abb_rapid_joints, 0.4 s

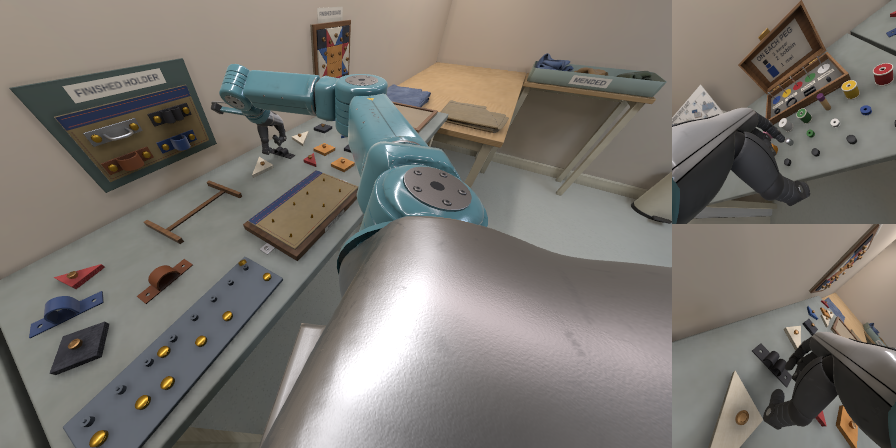R joints 113 76 -98 73 56 -93 94, 489 -671 38, 0 2 -100, -14 -99 -2, 22, tips 17 21 106, 17 72 108, 6 44 75. L joints 116 79 -78 133 77 -84 54, 467 309 132, 0 0 -100, -100 0 0, 47, tips 15 -5 124, 16 -89 125, 6 -44 74. Torso joints 176. Base. Head -76 46. Camera 147 -78 379, 17 -68 -72, -97 -24 0
T_ROB_R: MoveAbsJ [112.6,75.8,-98.0,72.9,56.1,-93.1,93.9], vmax, fine, tool0;
T_ROB_R: g_MoveTo 21.8;
T_ROB_R: Set_thumb [16.6,21.1,106.4];
T_ROB_R: Set_index [16.6,72.0,107.8];
T_ROB_R: Set_middle [6.1,43.8,74.6];
T_ROB_L: MoveAbsJ [115.6,78.8,-77.5,133.0,77.3,-84.0,54.4], vmax, fine, tool0;
T_ROB_L: g_MoveTo 47.1;
T_ROB_L: Set_thumb [15.0,-4.5,123.6];
T_ROB_L: Set_index [15.5,-89.5,124.6];
T_ROB_L: Set_middle [6.4,-43.7,74.3];
Set_torso [176.3];
Set_base [0.0,0.0,0.0];
Set_head [-76.1,45.7];

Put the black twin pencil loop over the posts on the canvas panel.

T_ROB_R: MoveAbsJ [109.4,70.3,-97.6,56.0,55.7,-88.8,91.0], vmax, fine, tool0;
T_ROB_R: Set_thumb [16.6,20.9,106.4];
T_ROB_R: Set_index [16.5,72.1,107.9];
T_ROB_R: Set_middle [6.2,43.8,74.7];
T_ROB_L: g_MoveTo 47.3;
T_ROB_L: Set_thumb [14.8,-3.9,123.9];
T_ROB_L: Set_index [16.0,-89.7,124.6];
T_ROB_L: Set_middle [6.4,-43.9,74.1];
Set_base [-0.1,-0.1,0.0];
Set_head [-75.9,45.7];
